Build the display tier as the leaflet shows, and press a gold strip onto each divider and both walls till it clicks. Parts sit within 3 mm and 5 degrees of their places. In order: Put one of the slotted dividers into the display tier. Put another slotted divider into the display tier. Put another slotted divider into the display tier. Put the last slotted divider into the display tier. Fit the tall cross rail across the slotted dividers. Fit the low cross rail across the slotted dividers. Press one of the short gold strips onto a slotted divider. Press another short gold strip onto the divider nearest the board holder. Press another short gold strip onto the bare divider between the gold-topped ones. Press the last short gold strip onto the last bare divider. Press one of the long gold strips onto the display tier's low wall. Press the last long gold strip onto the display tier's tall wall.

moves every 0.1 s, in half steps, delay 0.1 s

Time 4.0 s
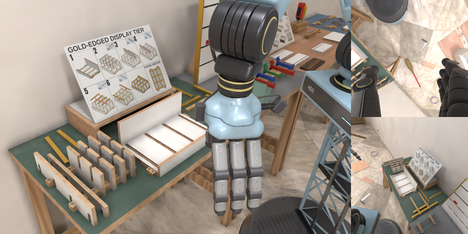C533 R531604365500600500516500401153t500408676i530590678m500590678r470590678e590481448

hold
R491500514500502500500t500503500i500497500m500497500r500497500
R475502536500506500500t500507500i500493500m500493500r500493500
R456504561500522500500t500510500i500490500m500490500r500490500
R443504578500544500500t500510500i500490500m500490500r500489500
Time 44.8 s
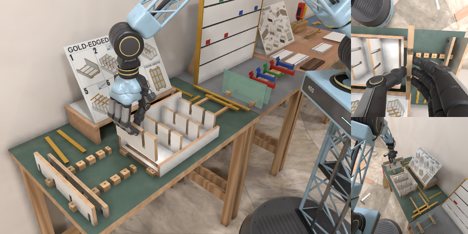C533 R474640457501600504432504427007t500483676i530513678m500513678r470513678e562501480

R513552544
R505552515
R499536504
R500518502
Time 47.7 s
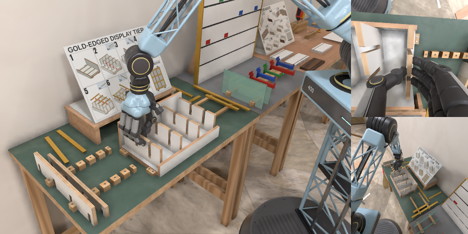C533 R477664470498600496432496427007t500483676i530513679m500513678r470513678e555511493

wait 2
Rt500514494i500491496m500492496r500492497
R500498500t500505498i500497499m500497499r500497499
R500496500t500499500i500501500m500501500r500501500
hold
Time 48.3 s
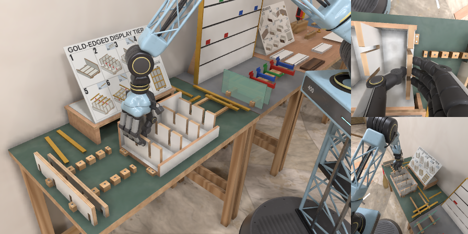C533 R477664470498600496432495427008t500482676i530513679m500513678r470513678e555511493

R500496500i500501500m500501500r500501500
Rt500499500i500501500m500501500r500501500
Rt500497500i500503500m500503500r500503500
Rt500494499i500507499m500506499r500506499
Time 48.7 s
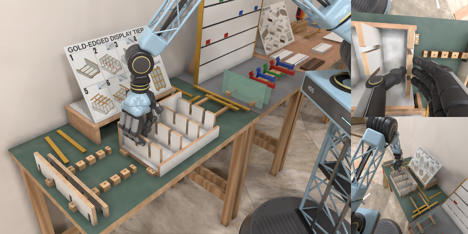C533 R477663470498600496432495427011t500481676i530515679m500515679r470515678e556510493

Rt500495500i500506500r500505500
Rt500497500i500504500
R500496500i500502500m500502500r500502500
R500480500
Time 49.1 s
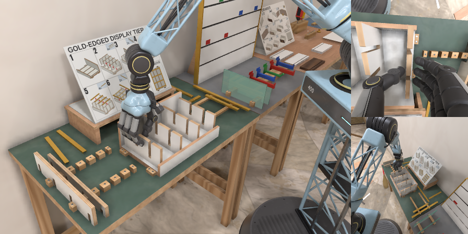C533 R477663470498600496432495427021t500476676i530521679m500520678r470520678e556510493

R500460498
R491434494r500501500
R478420484
R451424463502500498500
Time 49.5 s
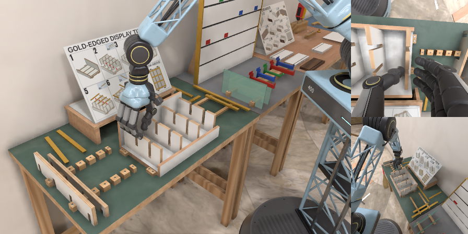C533 R476653469497600496432495427022t500476676i530522678m500521678r470521678e559506493

R429444445
R412470433
R407490430502500500500e448560458
R407500428504500499500e445572452
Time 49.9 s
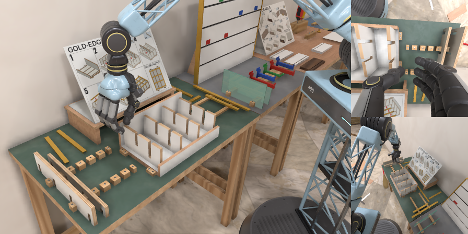C533 R461642458499600496432497427022t500476676i530522678m500521678r470521678e556509487

R407502428
R410502431
R413502435502500502500
R422516443
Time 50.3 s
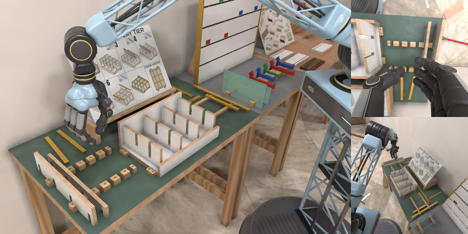C533 R441642443500600498432499427022t500476676i530522678m500521678r470521678e544525476

R432534449e464596436
R442546459e469598439
R461560469502498502500e475590458
R480570484
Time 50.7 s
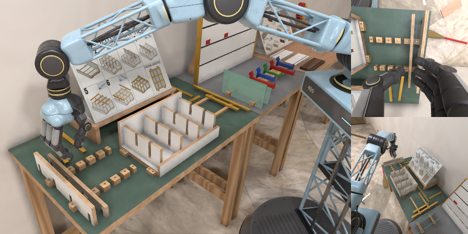C533 R428649432501600499432500427022t500476676i530522678m500521678r470521678e536547463

R492560493500500502500
R498538498
hold
R500504502
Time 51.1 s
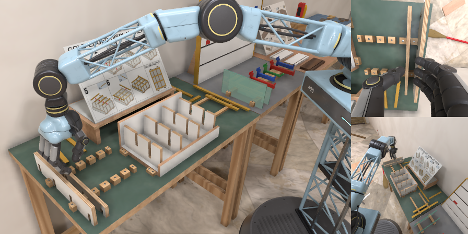C533 R426660431500600500432500426022t500476676i530522678m500521678r470521678e533558460

hold
hold
hold
R487504486
R474510473498500500500
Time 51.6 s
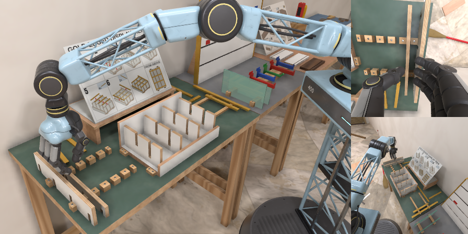C533 R426660431500600500432500426022t500476676i530522678m500521678r470521678e533558460

R471526467
R474534473
R486536483500500502500
R494536493
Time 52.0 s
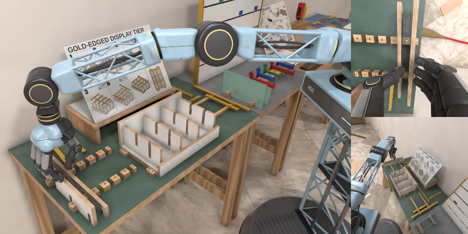C533 R421664425500600499432499426022t500476676i530522678m500521678r470521678e531576454

R500526500
R500522500
R500514498
R500506500
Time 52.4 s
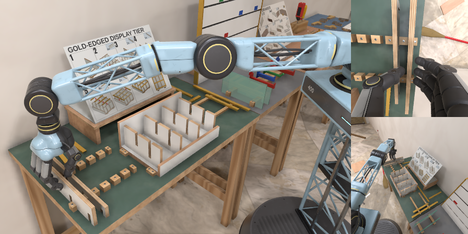C533 R420670424499600499432499426022t500476676i530522678m500521678r470521678e531582453

hold
hold
R500498502t500501500i500497500m500499500r500499500
R502498502t500505500i500494500m500496500r500495500
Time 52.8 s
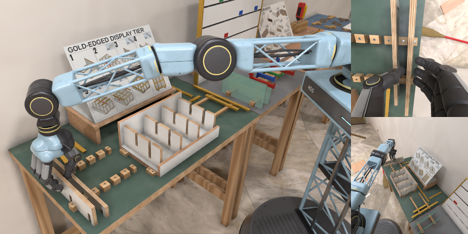C533 R420671424499600499432499426022t500476676i530522678m500521678r470521678e531583453

hold
Rt500505500i500494499m500496500r500495500
Rt500505500i500494499m500496500r500495500
Rt500505500i500494500m500496500r500495500
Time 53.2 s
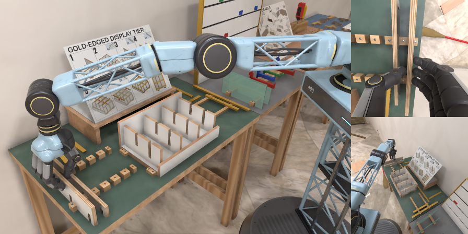C533 R420671425499600499432499426013t500481676i530515678m500517678r470516678e531581453

Rt500499500i500501500m500496500r500495500
Rt500499500i500501500m500495500r500499500
R500498502t500508497i500495498m500497499r500496499
R500482502t500525489i500486495m500491496r500489495
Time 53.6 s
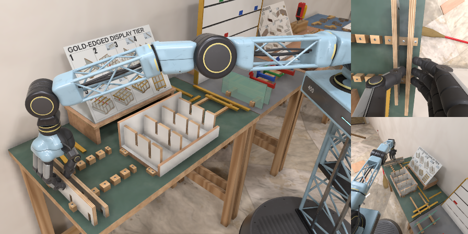C533 R420671425499600499432499426010t500480676i530515678m500513678r470514678e531581453

R500458502t500537479i500479491m500483492r500481491
R500424502500496500500t500540475i500477489m500480490r500478489
R508402507500492500500t500538476m500479490
R515396513500484500500
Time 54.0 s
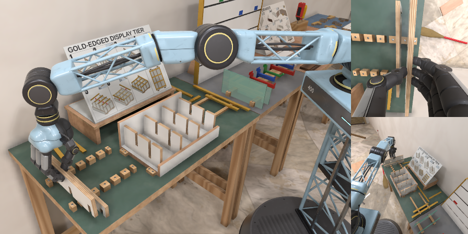C533 R420661425499600499434499425005t500485675i530513678m500513678r470513678e532575454

R525398523500474498500t500537477i500476489e515394540
R536414533500468498500e517392552
R544430542498466498500e526388556
R551442548498464498500
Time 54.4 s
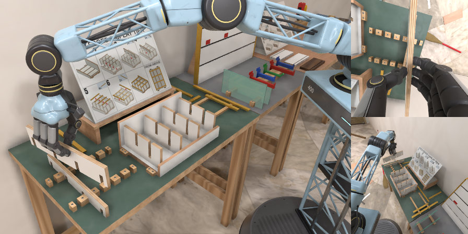C533 R426641431499600499449499414005t500485675i530513678m500513678r470513678e535551462

R561456559500462498500
R572468569500458498500
R579480575498454498500
R584490580498454498500
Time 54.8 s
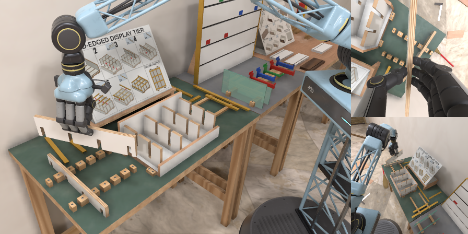C533 R440633444500600498477498403005t500485675i530513678m500513678r470513678e543528475

R587498582499454496500
R587498584499452496500
R587498584498452498500
R587498584498452498500
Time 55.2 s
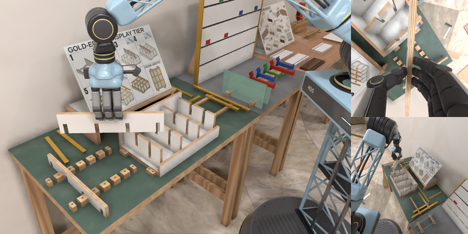C533 R458633461501600498512497401005t500485675i530513678m500513678r470513678e554512491

R587498582498452498500
R587498582498452498500
R587498584498454498500
R587498582498454498500e560470571
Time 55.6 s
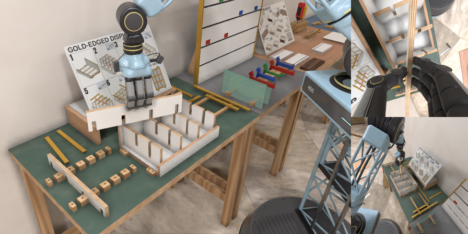C533 R477633479502600497546496411005t500485675i530513678m500513678r470513678e567502506

R584498580500456498500
R585500582500462498500
R571516567498474498500
R551538548498486498500
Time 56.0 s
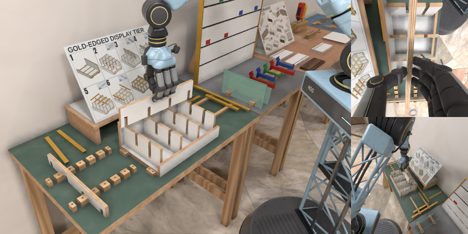C533 R495633496503600497570496429005t500485675i530513678m500513678r470513678e580495520

R526546525500494498500t500536478
R510538508
R502520500
hold
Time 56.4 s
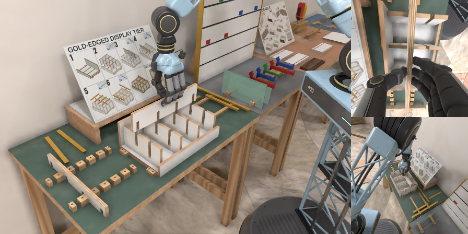C533 R500642501503600496573495432005t500485675i530513678m500513678r470513678e582496525

hold
hold
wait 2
R500516500500500498500
R500534502499498496500
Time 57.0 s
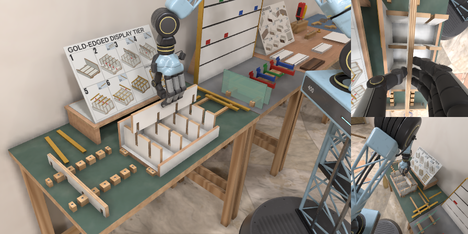C533 R500642501504600496573495432005t500485675i530513678m500513678r470513678e581497525

R500546502
R500544500
R502532500
R500520500
